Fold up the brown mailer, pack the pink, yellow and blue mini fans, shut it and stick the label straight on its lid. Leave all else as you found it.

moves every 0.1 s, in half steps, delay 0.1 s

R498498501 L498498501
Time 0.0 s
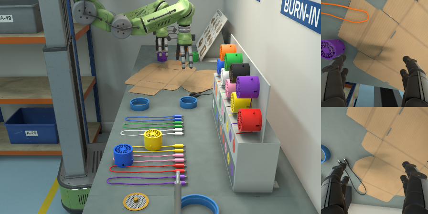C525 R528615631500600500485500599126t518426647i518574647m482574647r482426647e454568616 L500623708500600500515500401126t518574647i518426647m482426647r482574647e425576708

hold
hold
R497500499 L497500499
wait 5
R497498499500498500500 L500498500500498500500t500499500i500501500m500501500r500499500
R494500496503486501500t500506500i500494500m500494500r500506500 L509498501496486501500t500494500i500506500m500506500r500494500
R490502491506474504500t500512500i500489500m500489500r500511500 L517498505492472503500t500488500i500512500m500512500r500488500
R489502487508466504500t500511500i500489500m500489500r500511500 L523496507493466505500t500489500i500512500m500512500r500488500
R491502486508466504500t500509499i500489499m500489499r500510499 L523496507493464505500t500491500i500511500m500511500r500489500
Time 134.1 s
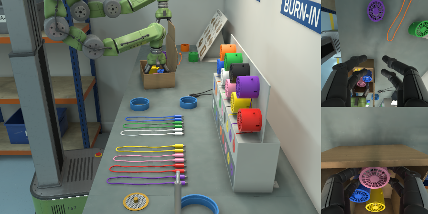C525 R493639637498598517401500486050t518466646i518533646m482531646r482469646e422586600 L504599714503598483599500514035t518525646i518475647m482475646r482525646e431559703

Rt500498500i500502500m500502500r500498500
Rt500497500i500503500m500503500r500498500
Rt500496500i500504500m500504500r500496500
Rt500498500m500504500r500496500
Ri500502500m500504500
Rr500498500
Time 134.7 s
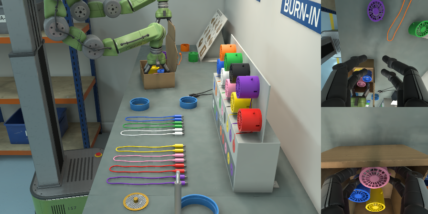C525 R493638637498598517401500487060t518462646i518538647m482536646r482464646e422586600 L504599714503598483599500514035t518525646i518475647m482475646r482525646e431559703

hold
hold
R497476499r500499500
R497448499t500503500i500497500m500497500r500503500
R499424498t500508500i500492500m500492500r500508500
R499414496t500512500i500488500m500488500r500512500
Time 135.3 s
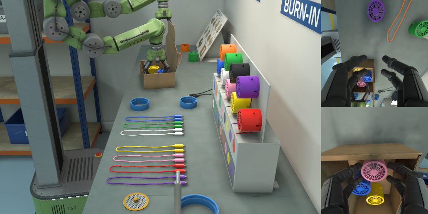C525 R493632637498598517401500487057t518463646i518537647m482537646r482464646e422585600 L504599714503598483599500514035t518525646i518475647m482475646r482525646e431559703

R500416477t500502500i500497500m500497500r500503500
R500426451t500505499i500491499m500492499r500509499
R499446424t500504500i500496500m500497500r500503500 L497498499
R499464407t500503499i500496499r500504499
R501474400t500507499i500491498m500491498r500509498
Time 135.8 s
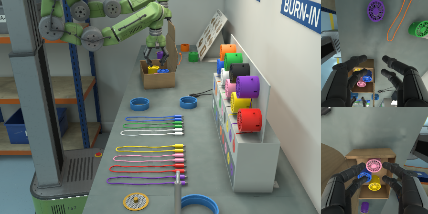C525 R493614626498598518401501487036t518474646i518526646m482526646r482474646e423576598 L504599714503598483599500514035t518525646i518475647m482475646r482525646e431559703

R504474401t500500501i500499500m500500501r500501500
R519472409t500504500i500494499m500495499r500505499
R539470418t500498501i500504501m500503501r500496501
R564468442i500503501r500497501
R580468463
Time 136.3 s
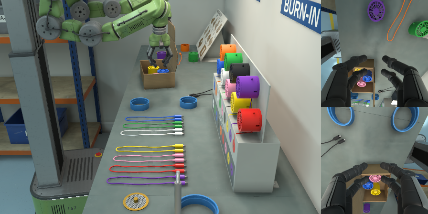C525 R499607603498598518401500486030t518476646i518522646m482523646r482478645e425569591 L504599714503598483599500514035t518525646i518475647m482475646r482525646e431559703

R583470477
R575474484e572452494 Le503502501
R559478488
R542482492
R520492497499500498500
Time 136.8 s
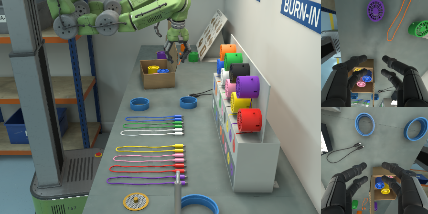C525 R518600597497598518401499486033t518475647i518524646m482525646r482476646e444558588 L504599714503598483599500514035t518525646i518475647m482475646r482525646e431559703

R506496500
hold
hold
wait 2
R497498503
hold
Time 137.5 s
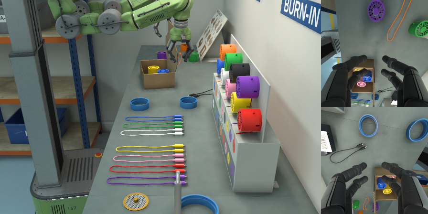C525 R520600597498598517401500486033t518475647i518524646m482525646r482476646e447557588 L504599714503598483599500514035t518525646i518475647m482475646r482525646e431559703

hold
hold
R494502536 L500502470
R491506571t500503500i500498500m500498500r500502500 L503506442t500498500i500503499m500502500r500498500
R487506585t500505500i500495500m500496500r500504500 L506506426t500496501i500506500m500504501r500496501
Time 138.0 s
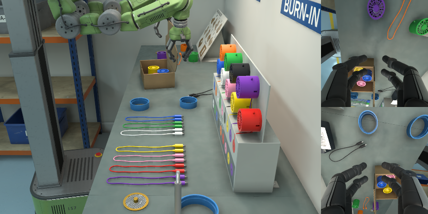C525 R520600602497598517401500486033t518475647i518524646m482525646r482476646e446557590 L505600710503598483599500514035t518525646i518475647m482475646r482524646e431559702

R487500579t500505500r500504500 L508500425t500496500
R489498565t500505500i500495500m500496500r500504500 L507498434t500495500i500505500m500504500r500496500
R490498550t500502500i500498500m500498500r500502500 L503498448t500497499i500503499m500503499r500496499
R493498528t500507498i500490497m500490497r500510497 L500498470t500492497i500510496m500511496r500489496
Rt500501500i500499500m500499500r500501500 Lt500499499i500502499m500502499r500498499
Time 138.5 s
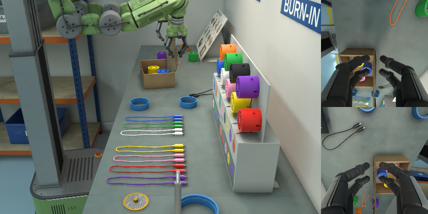C525 R517601619498599517401500486021t518482647i518519646m482520646r482480646e445560597 L507600694503599483599500514022t518519646i518482646m482480646r482519646e432562695

Rt500506498i500492498m500493498r500507498 L497498499t500495499i500508498m500508498r500492498
Rt500500501i500501502m500501502r500499502 Lt500502502i500497502m500497502r500502502
Rt500503501i500498501m500498501r500502501 Lt500499502i500501502m500501502r500499502
Rt500502501i500498501m500499501r500502501 Lt500498501i500501502m500501502r500499502
Rt500504500i500496500m500496500r500504500 Lt500496500i500503501m500503501r500496501
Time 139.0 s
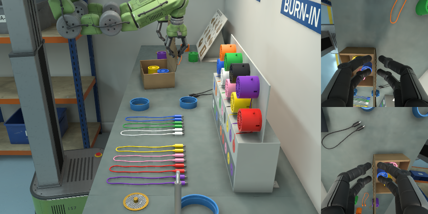C525 R517601620498598517401500486011t518486647i518514646m482515646r482485646e445560598 L507600693503598483599500514015t518516647i518486646m482485646r482514646e432562694

R498498501t500505500i500495500m500496500r500504500 Lt500495500i500505500m500505500r500495500
Rt500505500i500495500m500496500r500504500 Lt500495500i500505500m500505500r500494500
Rt500504500i500495500m500496500r500504500 Lt500495500i500505500m500505500r500494500
Rt500505500i500495500m500496500r500504500 Lt500495500i500505500m500505500r500494500
Rt500499500i500500499m500496500r500504500 Lt500495500i500501500m500505500r500499499
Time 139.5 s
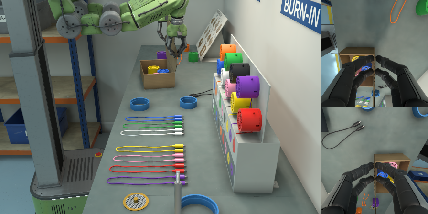C525 R517601620498598517401500486001t518492647i518509647m482510646r482491646e445560598 L507600693503598483599500514002t518509647i518491647m482491647r482508647e432562694

Ri500500499m500501500r500504500 Lt500497498i500507497m500506497r500493496
Rt500507496i500489495m500492496r500508496 Lt500491495i500516492m500515493r500483492
Rt500514493i500480491m500483491r500516491 Lt500485491i500525486m500522486r500475486
Rt500519491i500474486m500476487r500523486 L498498501500496500500i500524486m500523487r500475486
R491498499499514498500 L493498498500484500500t500485492
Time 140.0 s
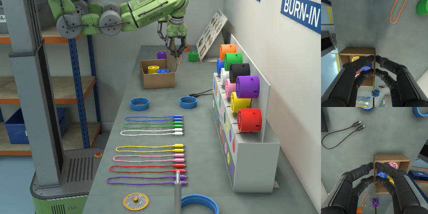C525 R517601620497598517401500486000t518493646i518507646m482508646r482494646e445560598 L507601693503598483599500514000t518507646i518493646m482493646r482506646e432562694

R487498498500530500500r500521488 L487498498500472500500
R483498500500538500500 L484496497499464498500i500523487
R483498500500538500500t500517491m500478488 L483498495500462500500
R484498502500538500500 L485498495500462500500
R484498503500538500500 L487498494500462500500
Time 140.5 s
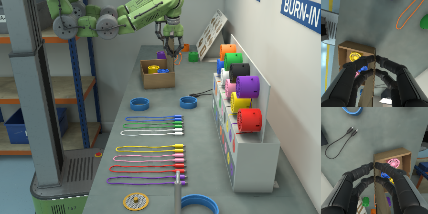C525 R515601620503599517401500513000t518494646i518507646m482508645r482494645e441564598 L504600692507598484592500540000t518507646i518494646m482493646r482506646e428566694

R484498503500538500500 L487498492500462500500
R485498505502538499500 L487498492500462500500
R485498505502538499500 L486498490500462500500
R486498507501538502500 L488498489500462500500
R486500507501538502500 L488498489500462500500
